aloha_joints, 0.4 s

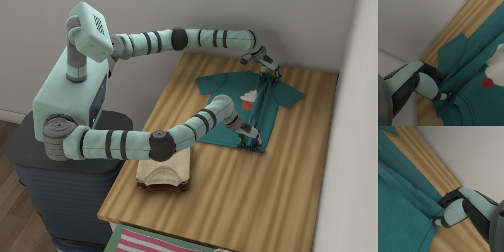R joints 105 24 -87 66 -146 82 -121, 669 22 13, 0 0 -100, 99 -14 0, 24, tips 13 21 104, 18 58 105, 4 58 105. L joints 70 57 -34 57 87 -70 18, 721 389 13, 0 0 -100, -99 14 0, 24, tips 12 -21 104, 18 -57 105, 4 -58 105. Torso joints 134. Base. Camera 724 -1027 1211, -17 67 -72, 98 18 -7
[1.219, 0.992, -0.598, 0.991, 1.513, -1.216, 0.322, 0.30, 0.012, -0.021, 0.104, 0.018, -0.057, 0.105, 0.004, -0.058, 0.105, 1.833, 0.419, -1.511, 1.160, -2.544, 1.434, -2.109, 0.30, 0.013, 0.021, 0.104, 0.018, 0.058, 0.105, 0.004, 0.058, 0.105, 0.134, 0.000, 0.000, 0.000]

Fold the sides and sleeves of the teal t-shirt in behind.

[1.214, 0.992, -0.598, 0.994, 1.512, -1.213, 0.322, 0.00, 0.016, -0.054, 0.091, 0.017, -0.036, 0.098, 0.004, -0.046, 0.101, 1.831, 0.419, -1.512, 1.162, -2.546, 1.433, -2.106, 0.00, 0.016, 0.054, 0.092, 0.017, 0.036, 0.098, 0.004, 0.046, 0.101, 0.134, 0.000, 0.000, 0.000]
